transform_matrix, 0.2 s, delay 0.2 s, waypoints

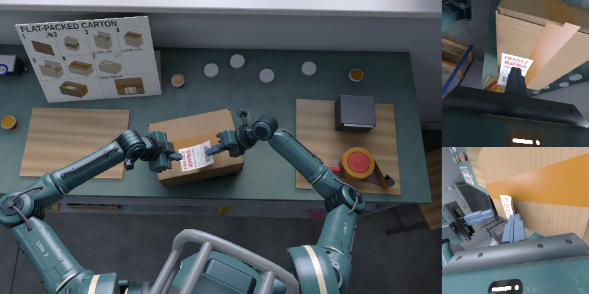R 463 -41 150, -6 77 -64, 6 -64 -77, 0. L 454 64 165, 4 -49 -87, 100 9 -1, 0. Base. Camera 122 -33 1265, 30 -4 -95, -12 -99 0
right matrix: 0.997 0.056 -0.060 0.463 0.082 -0.636 0.768 -0.041 0.005 -0.770 -0.638 0.150; gripper: 0.000
left matrix: -0.080 0.996 0.037 0.454 0.869 0.088 -0.487 0.064 -0.488 -0.007 -0.873 0.165; gripper: 0.000
base: 0.000 0.000 0.000

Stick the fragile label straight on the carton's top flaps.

right matrix: 0.997 0.056 -0.059 0.464 0.081 -0.637 0.767 -0.049 0.005 -0.769 -0.639 0.134
left matrix: -0.081 0.996 0.038 0.457 0.869 0.089 -0.487 0.038 -0.488 -0.007 -0.873 0.137
base: 0.000 -0.001 0.000
